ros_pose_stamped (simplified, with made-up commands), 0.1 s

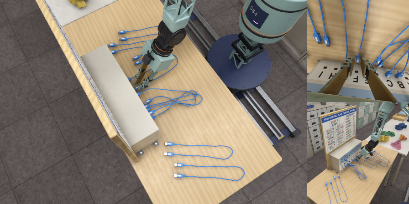R 851 13 41, 50 0 -87, 0 100 0, 26. Camera 1017 463 1093, -15 -30 -94, -86 51 -2
pose: {position: {x: 0.8507, y: 0.0132, z: 0.0406}, orientation: {x: -0.002, y: 0.967, z: 0.002, w: 0.256}}
gripper: {position: 0.0258}

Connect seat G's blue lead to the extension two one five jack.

pose: {position: {x: 0.8506, y: 0.0132, z: 0.0321}, orientation: {x: -0.001, y: 0.966, z: 0.001, w: 0.257}}
